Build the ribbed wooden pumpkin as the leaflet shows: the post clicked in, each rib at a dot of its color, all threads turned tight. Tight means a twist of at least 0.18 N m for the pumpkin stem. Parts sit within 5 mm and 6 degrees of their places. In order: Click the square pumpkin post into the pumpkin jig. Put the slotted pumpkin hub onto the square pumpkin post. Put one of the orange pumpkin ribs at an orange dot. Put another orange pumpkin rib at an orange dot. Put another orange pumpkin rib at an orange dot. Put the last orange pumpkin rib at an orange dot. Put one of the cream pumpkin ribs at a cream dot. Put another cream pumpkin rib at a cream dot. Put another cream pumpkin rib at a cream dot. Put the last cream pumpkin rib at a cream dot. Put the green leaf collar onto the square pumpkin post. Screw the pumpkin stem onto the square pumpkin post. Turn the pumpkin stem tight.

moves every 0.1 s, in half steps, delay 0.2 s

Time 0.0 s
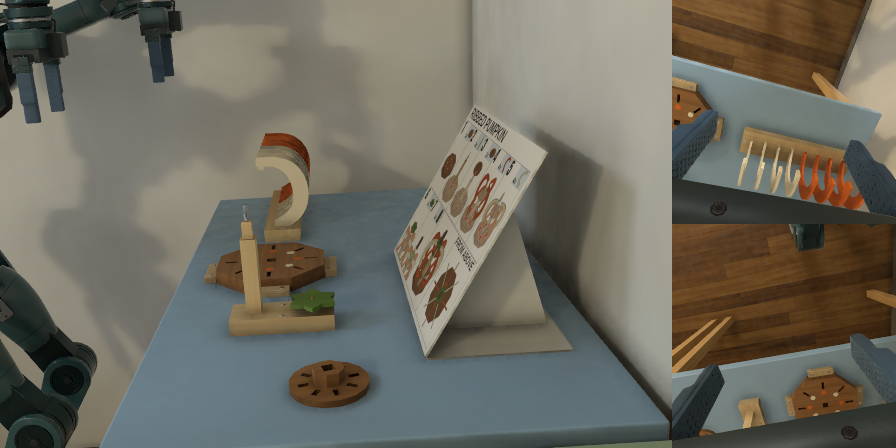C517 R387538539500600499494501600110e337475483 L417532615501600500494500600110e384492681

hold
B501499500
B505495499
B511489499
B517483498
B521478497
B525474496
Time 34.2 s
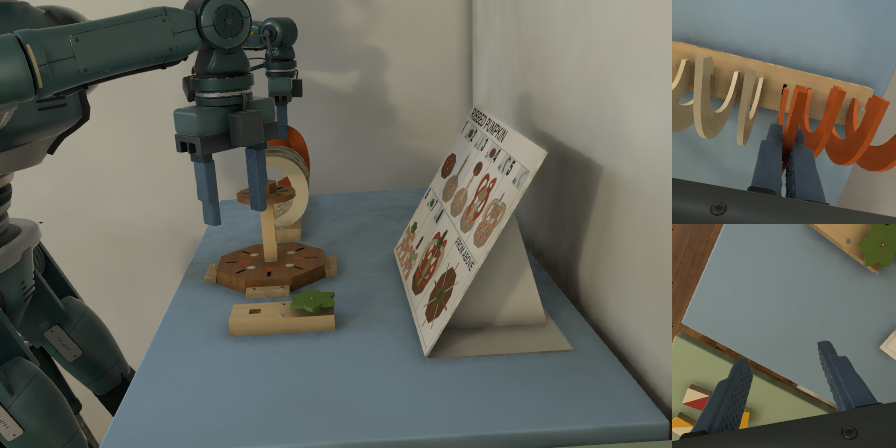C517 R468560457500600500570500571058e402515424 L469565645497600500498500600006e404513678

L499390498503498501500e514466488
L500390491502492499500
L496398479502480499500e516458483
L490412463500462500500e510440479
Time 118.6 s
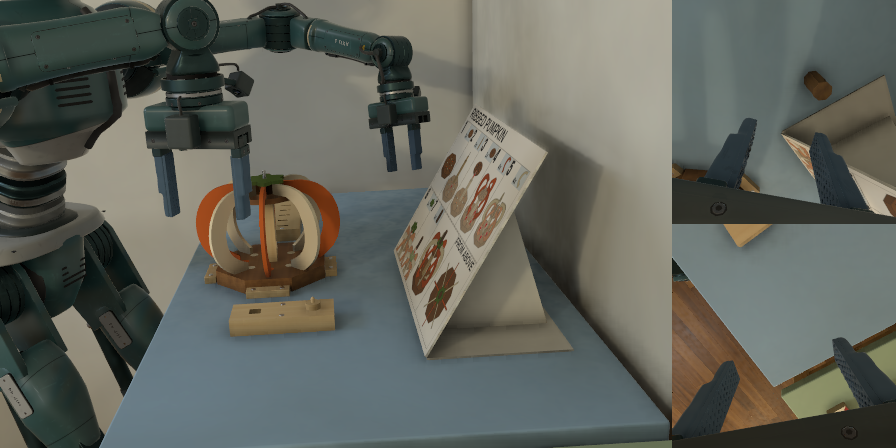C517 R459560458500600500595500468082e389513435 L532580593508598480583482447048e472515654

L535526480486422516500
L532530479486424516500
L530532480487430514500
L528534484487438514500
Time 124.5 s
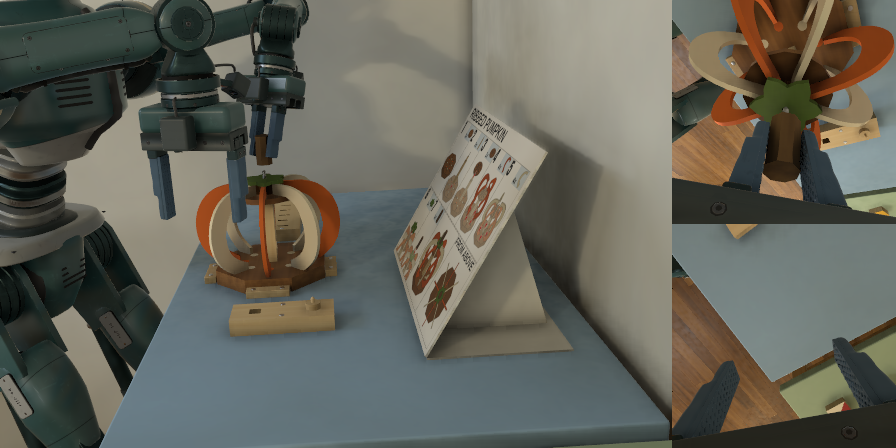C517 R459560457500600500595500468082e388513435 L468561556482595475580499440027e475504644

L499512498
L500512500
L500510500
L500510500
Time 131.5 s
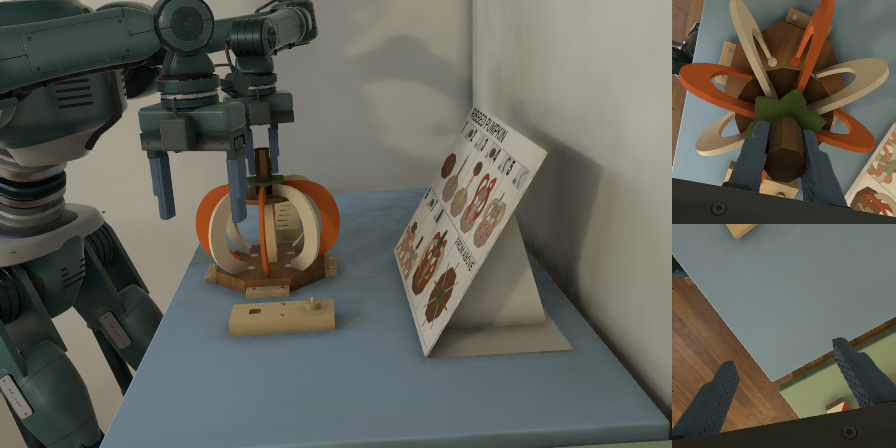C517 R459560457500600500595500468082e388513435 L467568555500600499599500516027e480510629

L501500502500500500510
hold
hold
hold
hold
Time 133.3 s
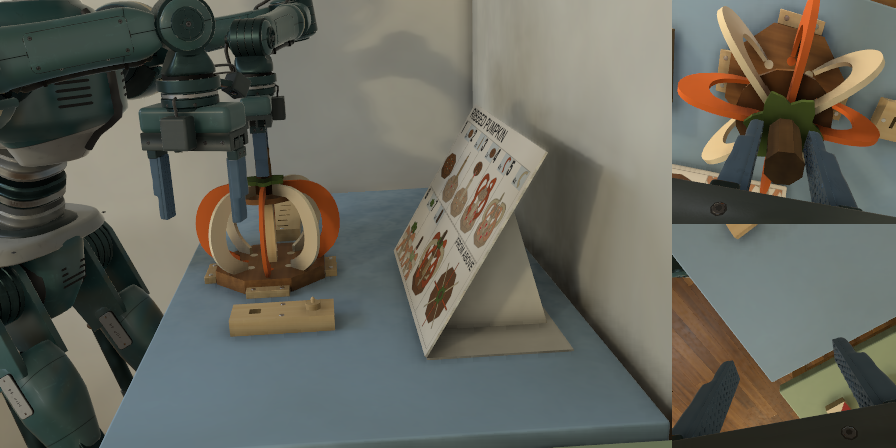C517 R459560457500600500595500468082e388513435 L467568555501600500476500597037e480507629

L500500500500392500500e498488496
L500500500500390500500
L500500500500390500500
L500500500500392500500
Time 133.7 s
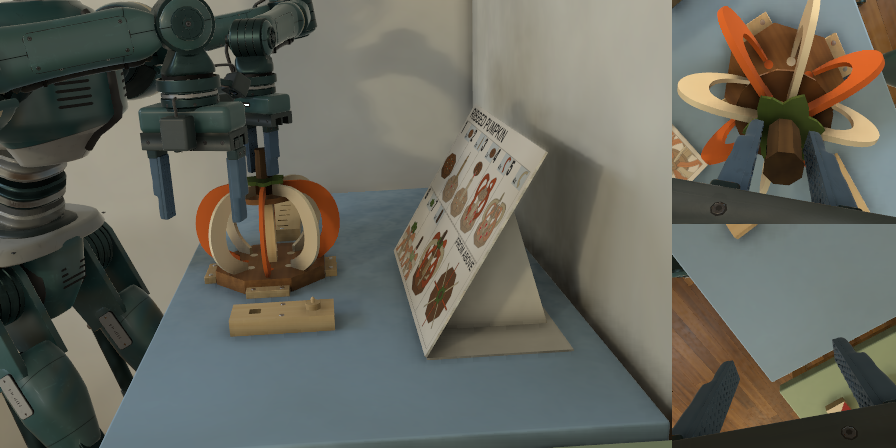C517 R459559457500600500595500468082e388513435 L467568555500600500414500551037e479505629

L500500500500392500500
L500500500499392498500e497486499
L500500500502392499500
L500500500500392500500
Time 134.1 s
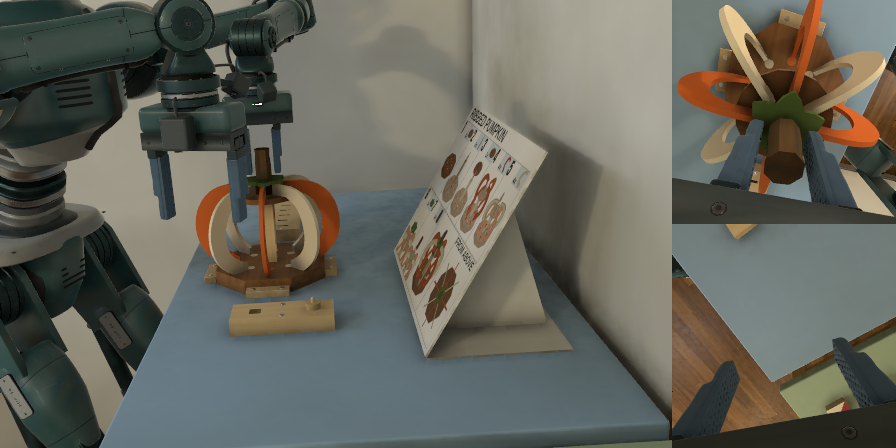C517 R459560457500600500595500468082e388513435 L467568555500600500403500474037e479504629

L500500500500390500500
L500500500500392500500e497486499
L500500500500392500500
L500500500502390499500
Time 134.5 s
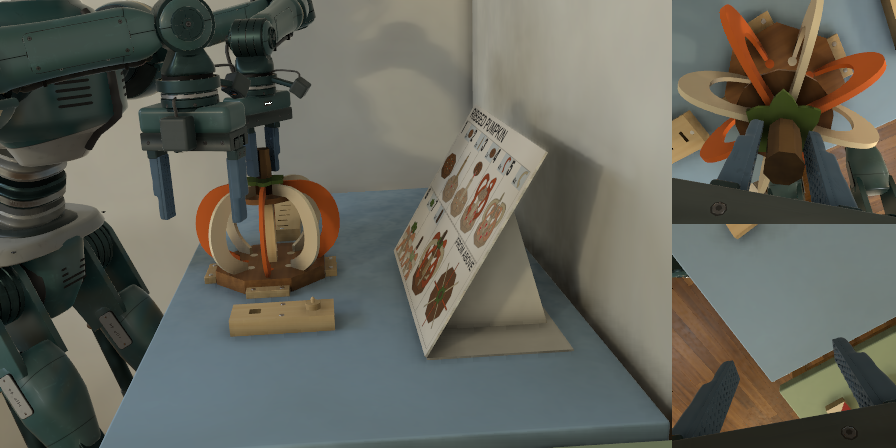C517 R459560457500600500595500468082e388513435 L467568555500600500451500413037e479501629

L500500500502392499500
L500500500500392500500
L500500500500392500500e496484500
L500500500500406500500
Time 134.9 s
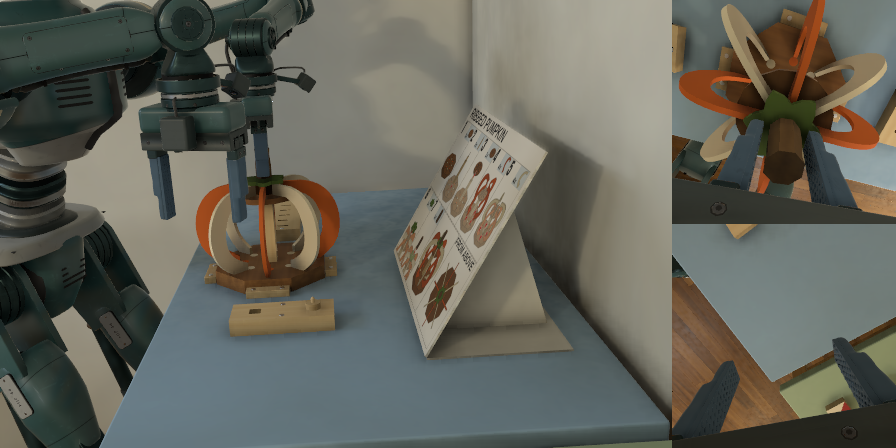C517 R459560457500600500595500468082e388513435 L467568555500600500527500404037e478499628

L500498500500428500500
L500500500500454500500
hold
L500500500
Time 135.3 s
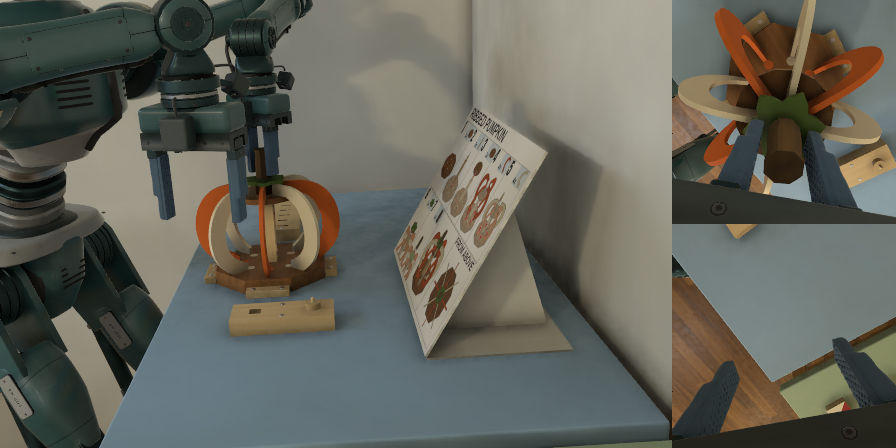C517 R459560457500600500595500468082e388513435 L467568555500600500578500438037e478497628

L500500500500500500500
hold
L500500500500500500464
hold
hold
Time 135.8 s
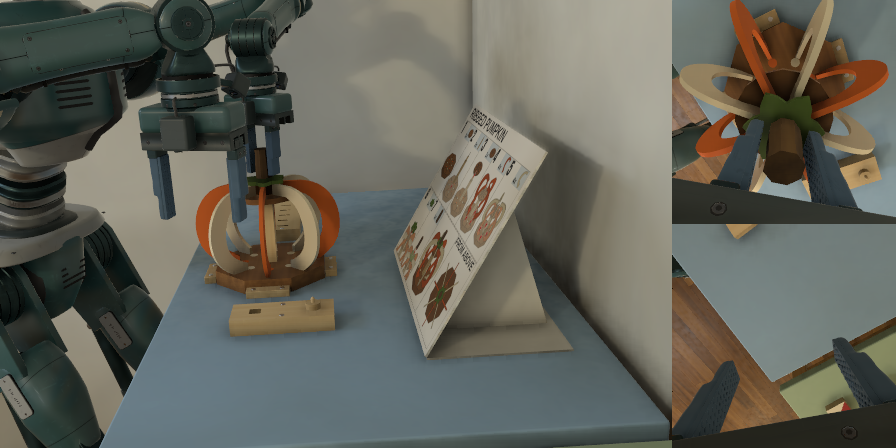C517 R459560457500600500595500468082e388513435 L467568555500600500581500441031e478497628

hold
hold
L500502500500510500500
L500504500500526500500
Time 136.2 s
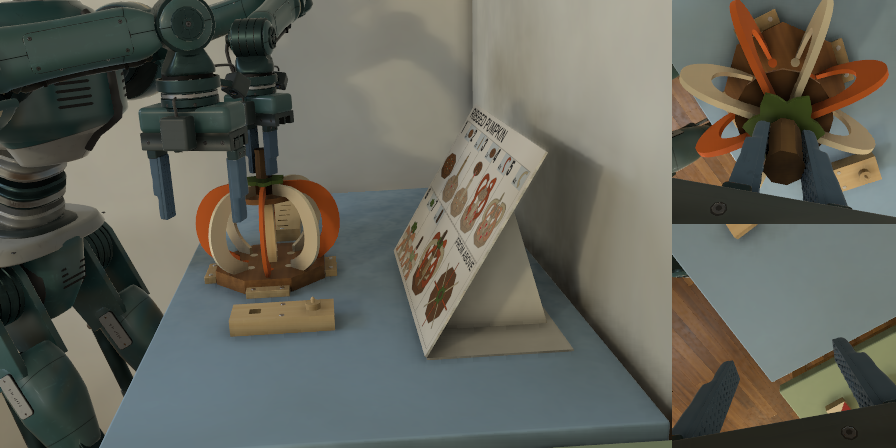C517 R459560457500600500595500468082e388513435 L467568555500600500581500441027e478497628

L500504500500552500500
L500504500500582500500
L500504500500604500500
L500504500500610500500e503510501
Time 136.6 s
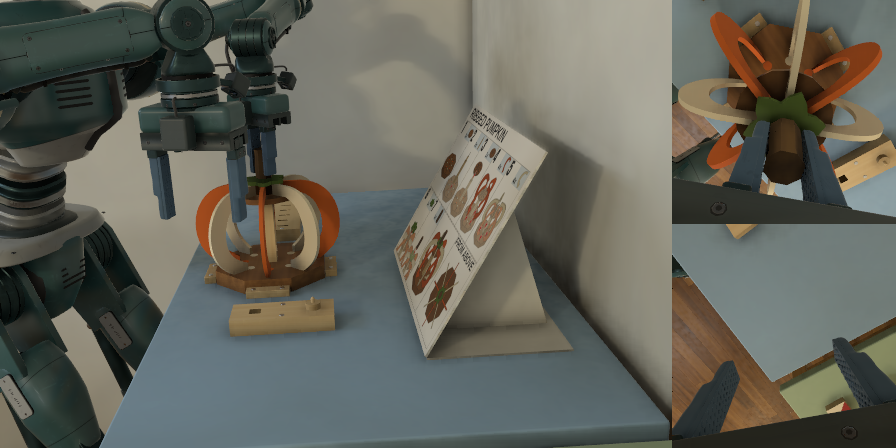C517 R459560457500600500595500468082e388513435 L467568555500600500555500416027e478499628

L500504500500610500500
L500504500500610500500
L500504500500610500500
L500504500500610500500e502508499
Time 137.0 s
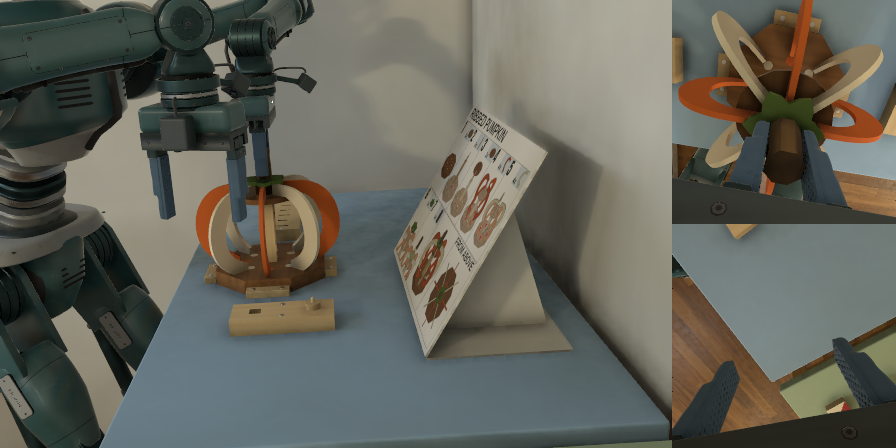C517 R459560457500600500595500468082e388513435 L467568555500600500479500402027e479501629

L500504500500610500500
L500504500500610500500
L500504500501610502500
L500504500501610502500
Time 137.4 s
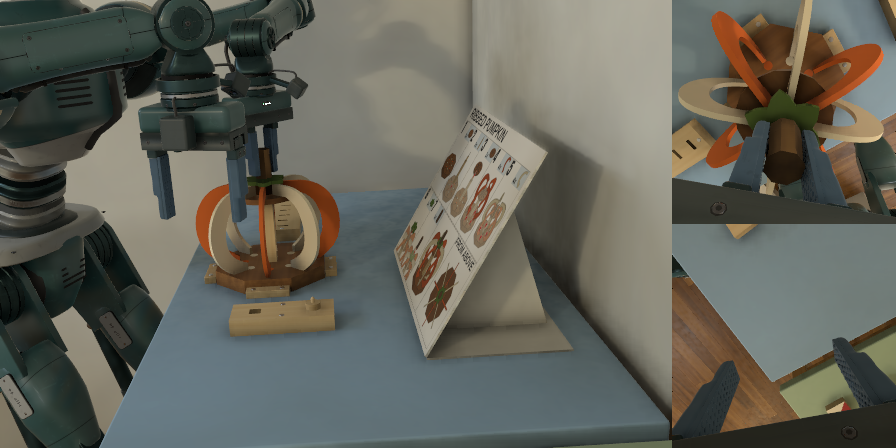C517 R459560457500600500595500468082e388513435 L467568555501600500416501446027e479503629

L500504500500610500500e501506502
L500504500501610502500
L500504500501610502500
L500504500501610502500
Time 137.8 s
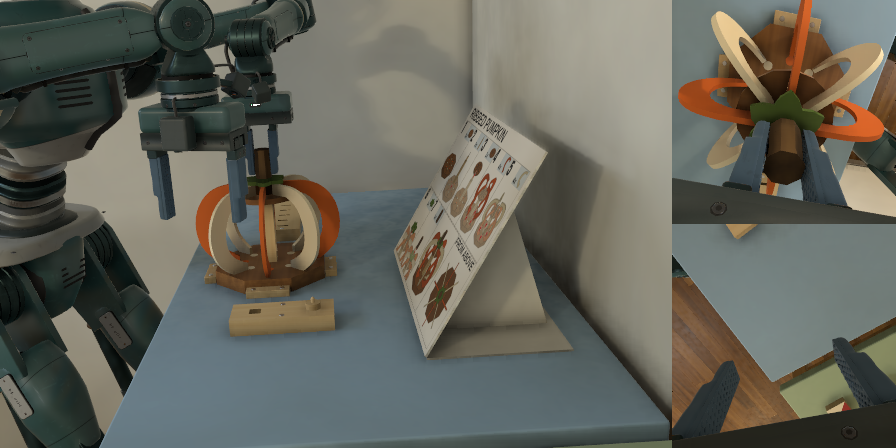C517 R458560457500600500595500468082e388513435 L467568555501600500403501522027e479505629

L500504500501610502500e501504497
L500504500501610502500
L500504500501610502500
L500504500501610502500
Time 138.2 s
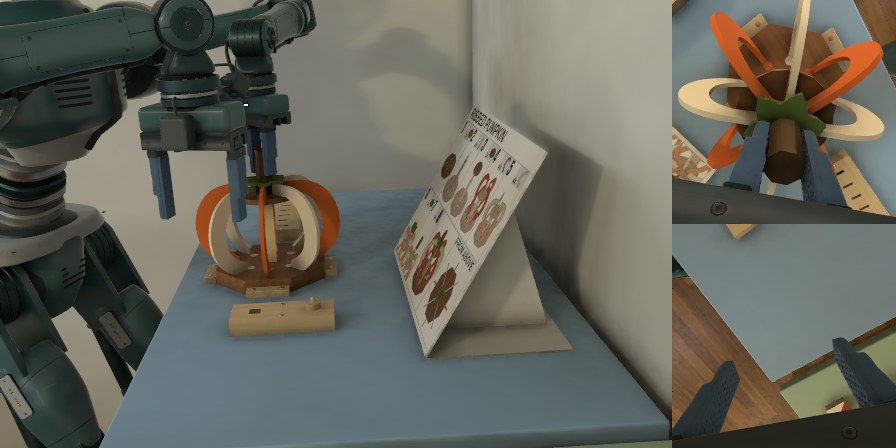C517 R459559457500600500595500468082e388513435 L467568555501600500440501580027e480506629

L498504501501610502500
L498504501501610502500
L500504500503610501500e502504499
L500504500503610501500
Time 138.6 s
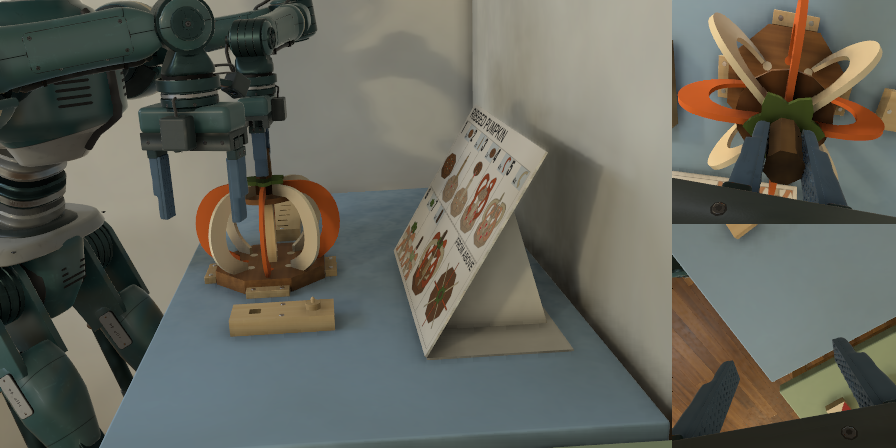C517 R459560457500600500595500468082e388513435 L467568555500600499524501597027e480509630

L500504500500610500500
L500504500500608500500
L500502500502596499500e501502497
L500502500502574499500
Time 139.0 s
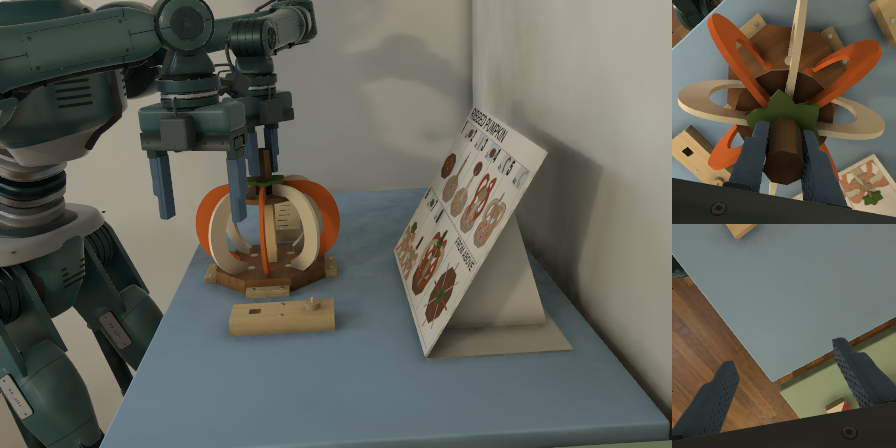C517 R459560457500600500595500468082e388513435 L467568555500600499586500551027e480510630

L500502500502546499500
L500502500502520499500
hold
hold
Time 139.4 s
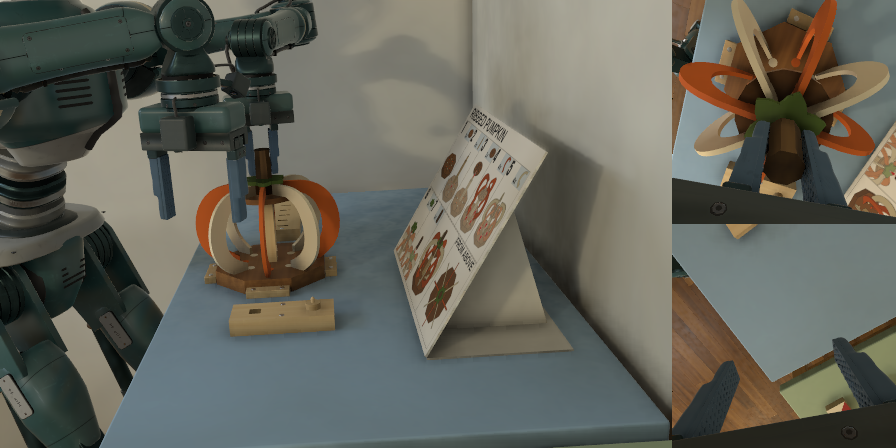C517 R459560457500600500595500468082e388513435 L467568555500600499599500516027e480510630

L500502500500500500510
hold
hold
hold
L500500500502496499500
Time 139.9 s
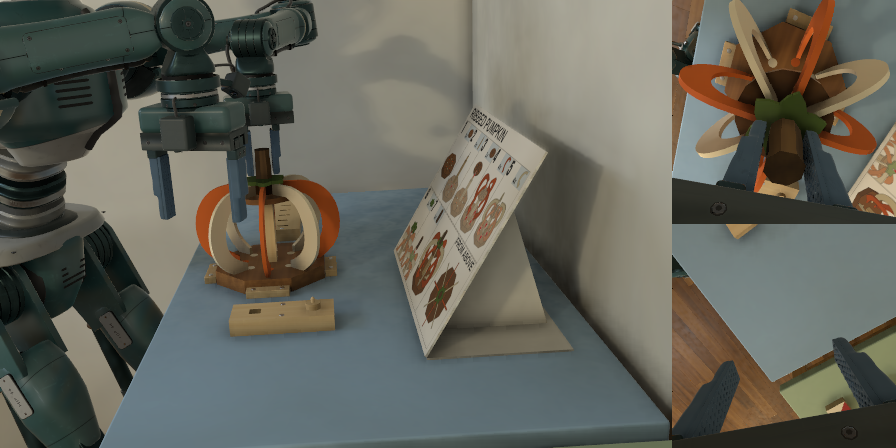C517 R459560457500600500595500468082e388513435 L467568555500600499599500515037e480510630

L500498500502482499500
L500498500500462500500
L500498500500432500500
L500498500500406500500e499490503
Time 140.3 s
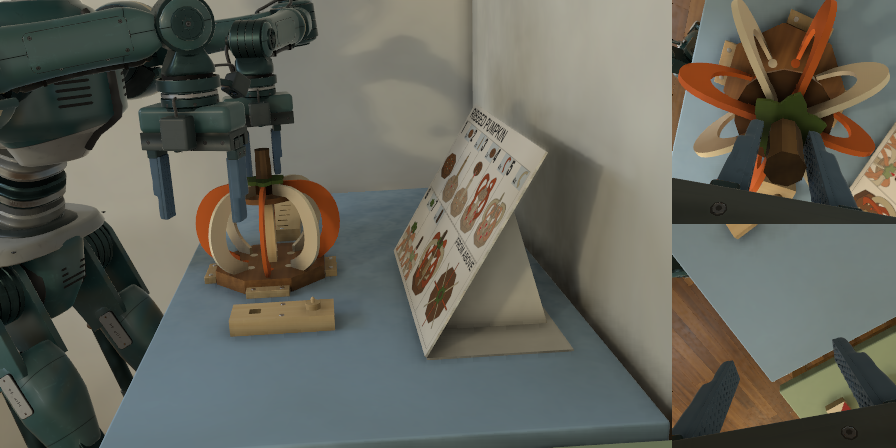C517 R459560457500600500595500468082e388513435 L467568555500600500597500524037e480510629

L500500500500394500500
L500500500500392500500
L501500502500390500500
L500500500500392500500e498488501
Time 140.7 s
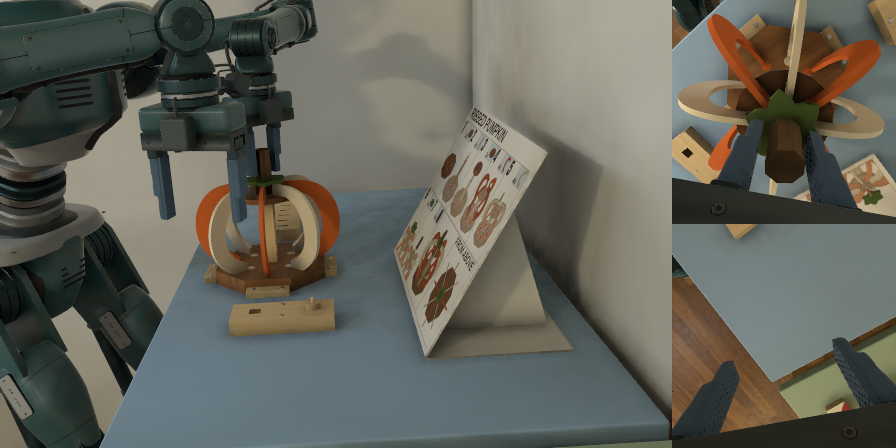C517 R459560457500600500595500468082e388513435 L467568555500600500560500580037e480509629

L500500500500392500500
L500500500499392498500
L500500500500392500500
L500500500500390500500
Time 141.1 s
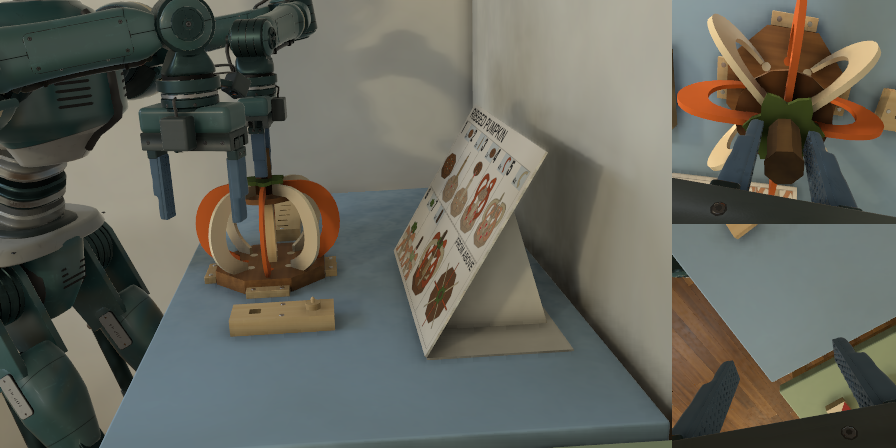C517 R459560457500600500595500468082e388513435 L467568555500600500486500599037e480507629

L500500500500390500500e498488496
L500500500500392500500
R500500500 L500500500500392500500
L500500500500392500500
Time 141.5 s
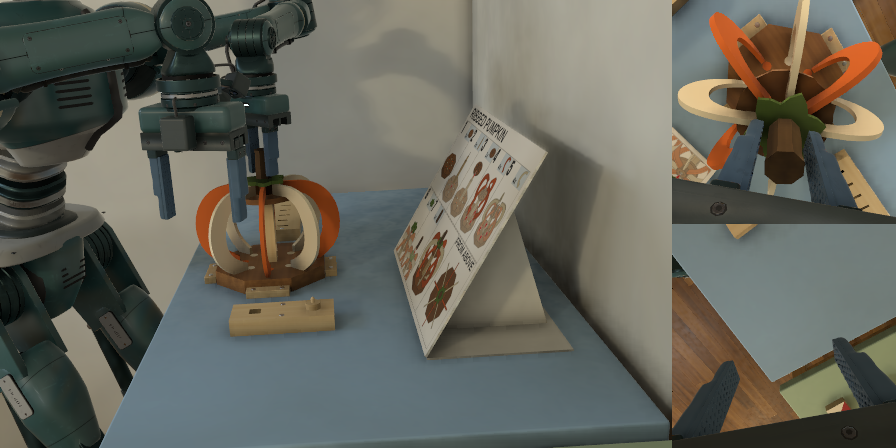C517 R459559457500600500595500468082e388513435 L467568555500600500419500559037e479505629

L500500500500392500500
L500500500500392500500e497488495
L500500500502392499500
L500500500502390499500
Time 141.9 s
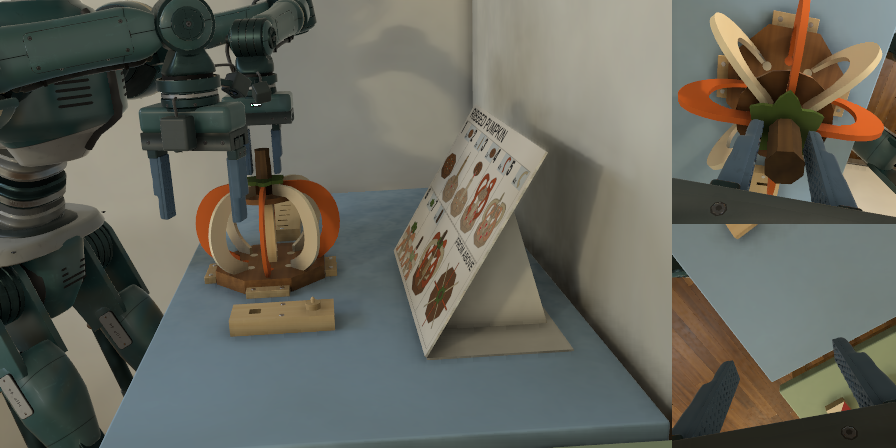C517 R459560457500600500595500468082e388513435 L467568555500600499401500484037e479504629

L500500500500392500500
L500500500499392498500e497486499
L500500500500392500500
L498500501500392500500
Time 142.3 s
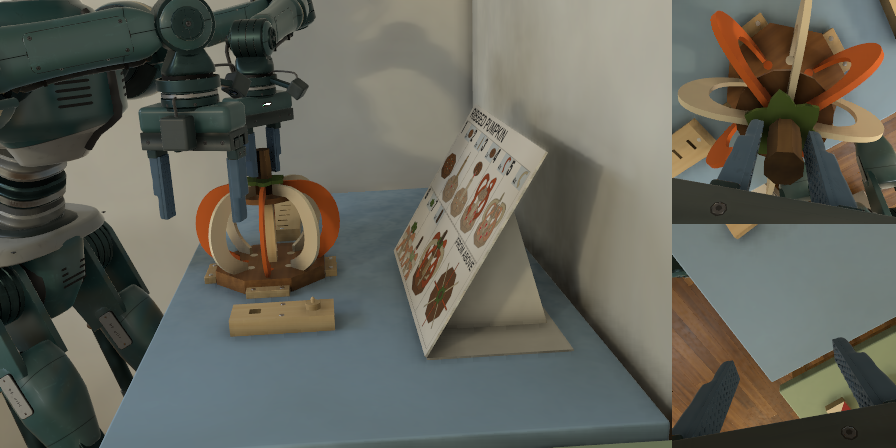C517 R459560457500600500595500468082e388513435 L467568555500600500435500424037e479502629

L500500500500390500500
L500500500500390500500e496484497
L500500500500392500500
L500500500502398499500
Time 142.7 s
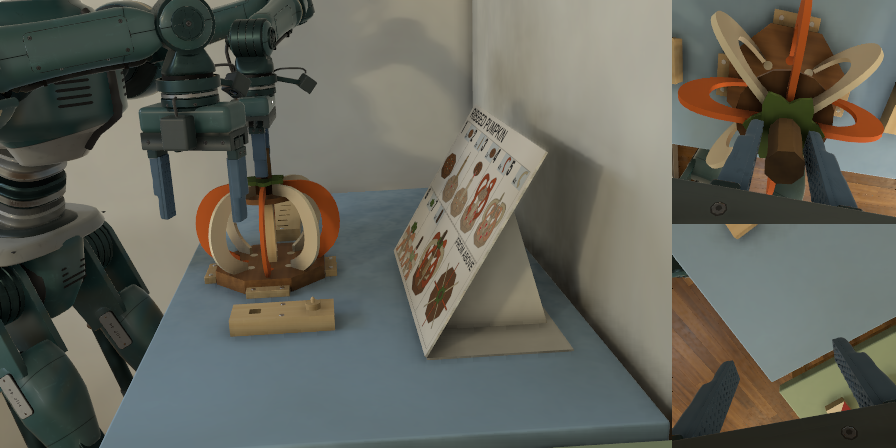C517 R459559457500600500595500468082e388513435 L467568555500600500518500402037e478499629

L500500500502416499500
L500500500500440500500
L500500500500468500500
hold
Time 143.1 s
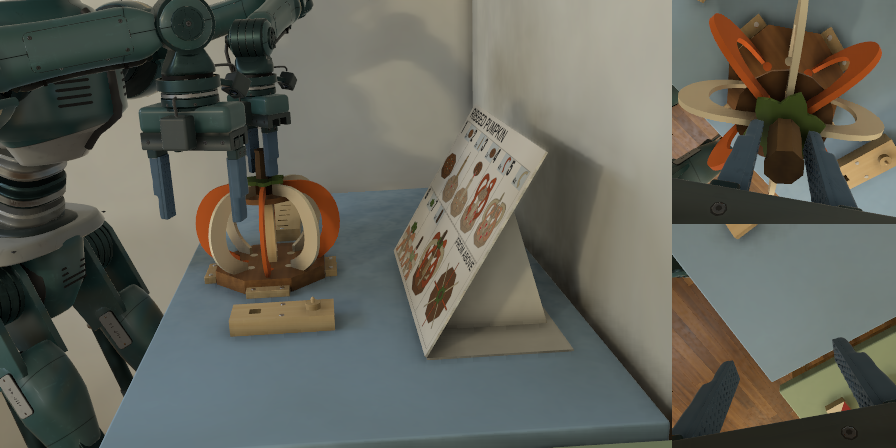C517 R459560457500600500595500468082e388513435 L467568555500600500575500434037e478497628

hold
L500500500500500500464
hold
hold
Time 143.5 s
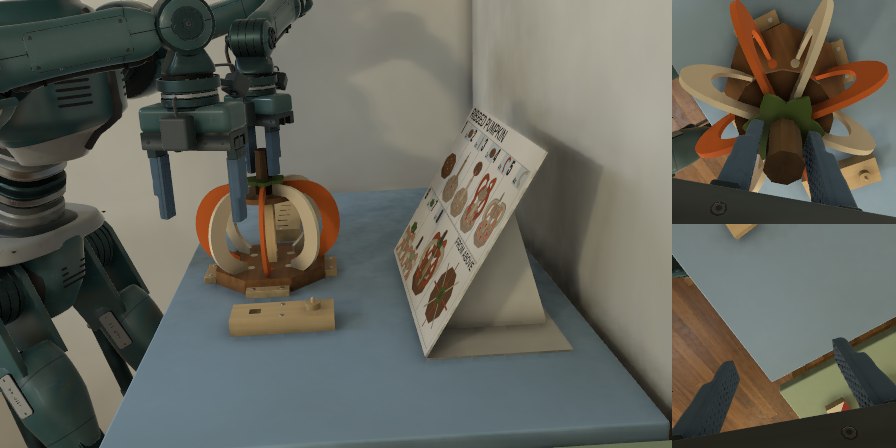C517 R459560457500600500595500468082e388513435 L467568555500600500581500441037e478497628

hold
hold
L500502500500510500500
L500504500500526500500
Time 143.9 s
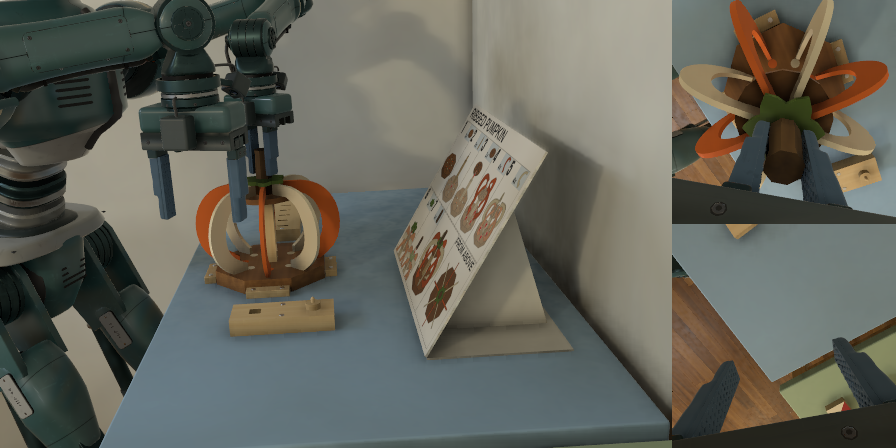C517 R459559457500600500595500468082e388513435 L467568555500600500581500441027e478497628

L500504500500554500500
L500506500498584501500e501508502
L500506500498602501500
L500504500500608500500
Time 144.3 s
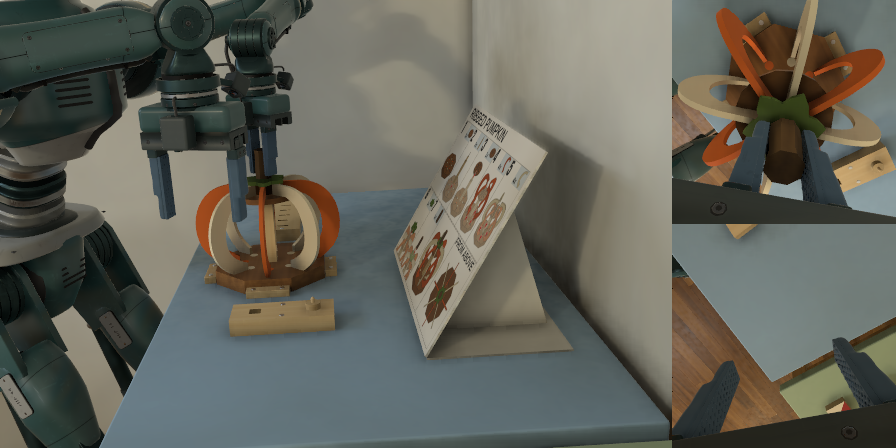C517 R459559457500600500595500468082e388513435 L467568555500600500562500422027e478498628

L500504500500610500500
L500504500499610503500
L500504500501610502500e503510501
L500504500500610500500
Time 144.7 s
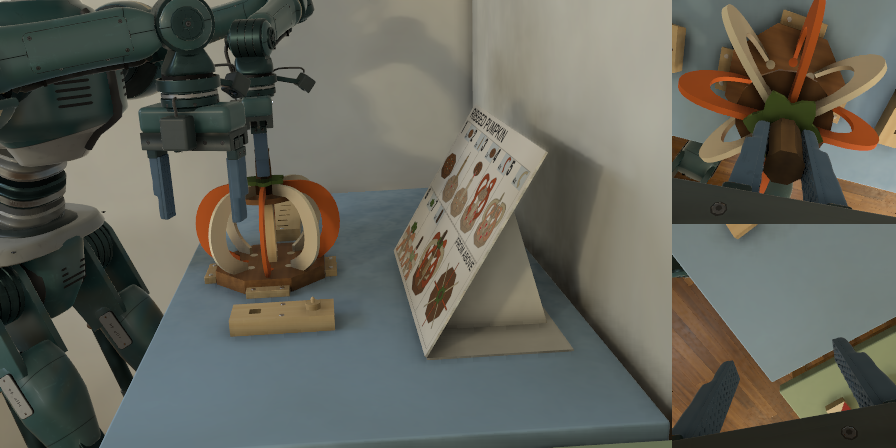C517 R459559457500600500595500468082e388513435 L467568555501600500489500401027e479501629

L500504500501610502500
L500504500501610502500
L500504500501610502500e502508504
L500504500501610502500
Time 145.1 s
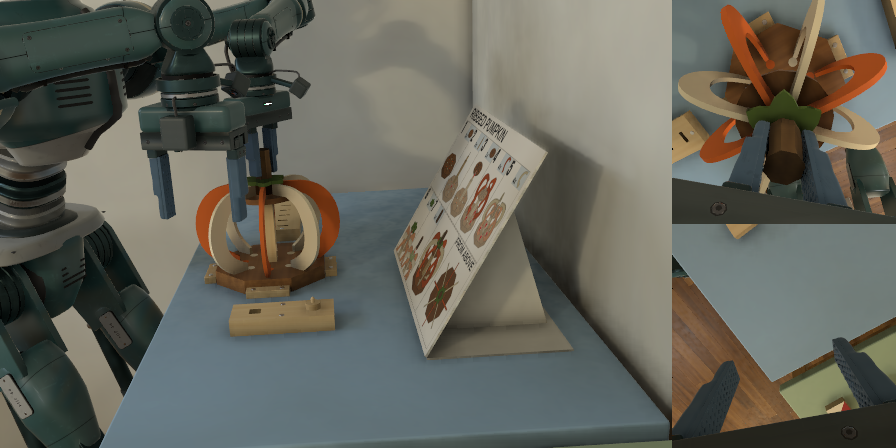C517 R459559457500600500595500468082e388513435 L467568555501600500422500438027e479503629

L500504500501610502500
L500504500501610502500
L500504500501610502500e502508499
L500504500501610502500
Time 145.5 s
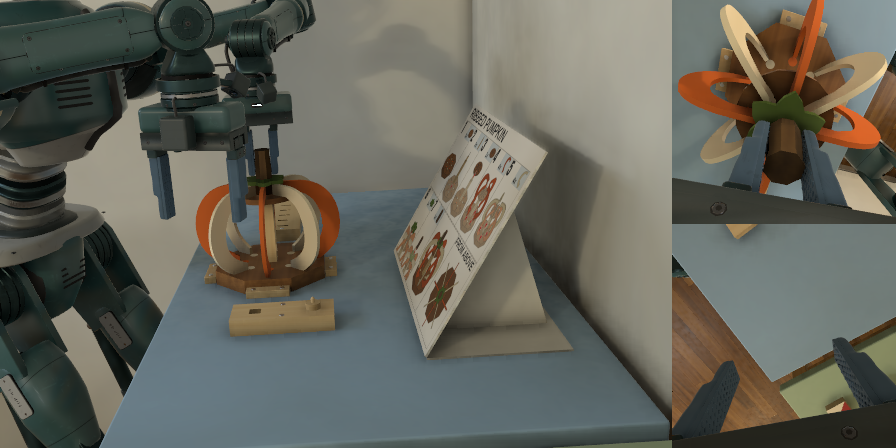C517 R459559457500600500595500468082e388513435 L467568555501600500401501513027e479505629

L500504500501610502500
L500504500501610502500
L500504500501610502500e501506497
L500504500501610502500
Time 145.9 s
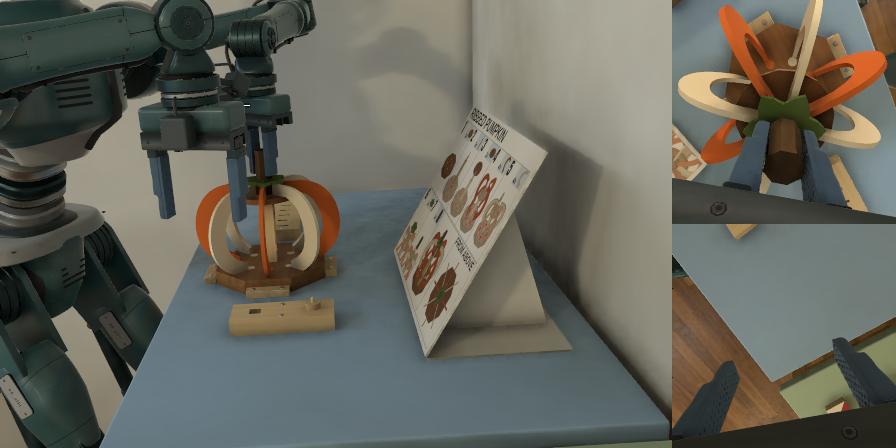C517 R459559457500600500595500468082e388513435 L467568555500600499440501580027e480507629

L500504500502610499500
L500504500502610499500
L500504500501610502500e501504497
L500504500501610502500
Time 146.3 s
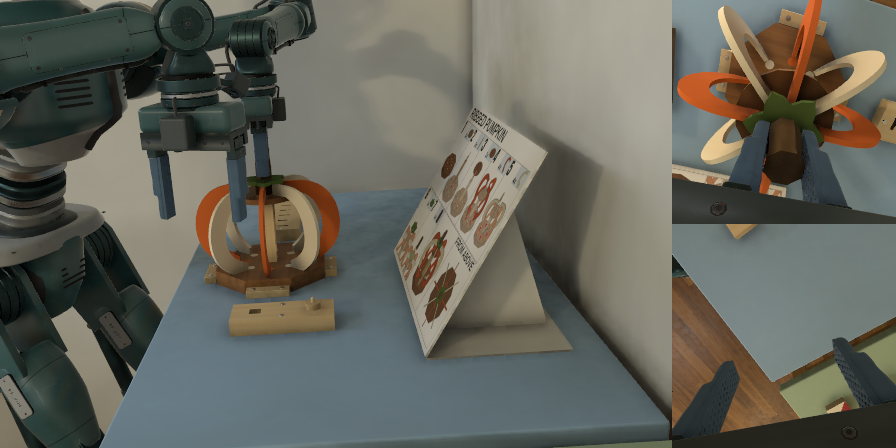C517 R459559457500600500595500468082e388513435 L467568555501600499515501599027e480508629

L500504500502610499500
L500504500502610499500
L500504500500596500500
L500504500500574500500
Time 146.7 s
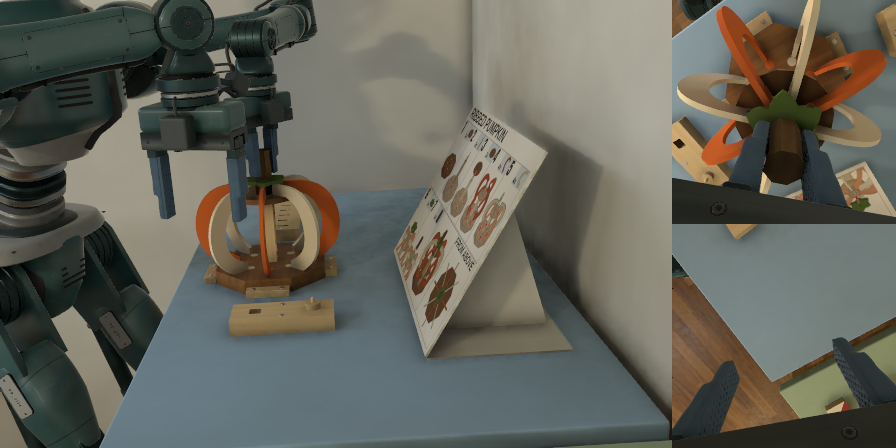C517 R459559457500600500595500468082e388513435 L467568555500600499581500559027e480509629

L500504500502548499500
hold
hold
L500500500500500500500
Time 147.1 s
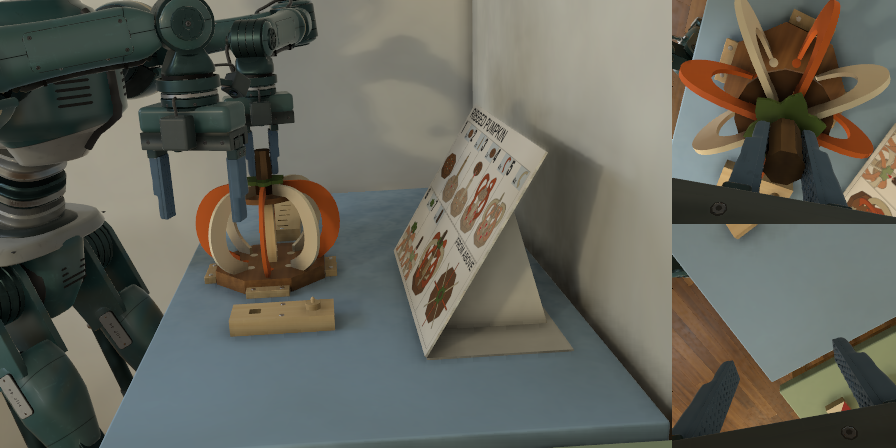C517 R459559457500600500595500468082e388513435 L467568555500600500599500516027e480510629

hold
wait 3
L500500500500500500510
hold
hold
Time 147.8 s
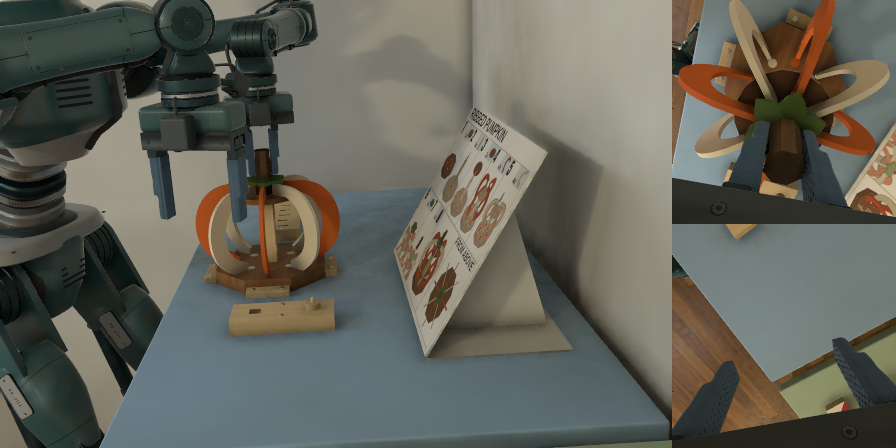C517 R459559457500600500595500468082e388513435 L467568555500600499599500516027e480510630

hold
L500500500500494500500
L500500500500480500500
L500500500502454499500
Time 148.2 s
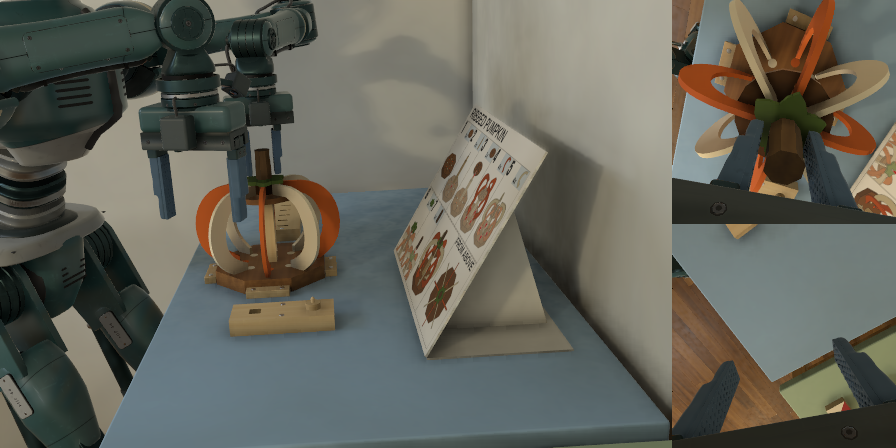C517 R459559457500600500595500468082e388513435 L467568555500600499598500518037e480510630

L500500500502422499500
L500500500500400500500
L500500500500394500500e499490503
L500500500500392500500
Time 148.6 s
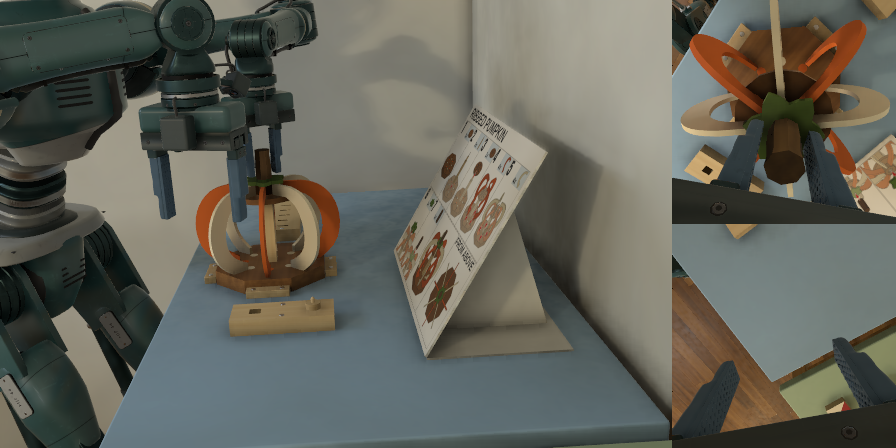C517 R459559457500600500595500468082e388513435 L467568555500600500577500563037e480510629

L500500500500390500500
L500500500500390500500
L500500500500392500500
L500500500500392500500e498490496
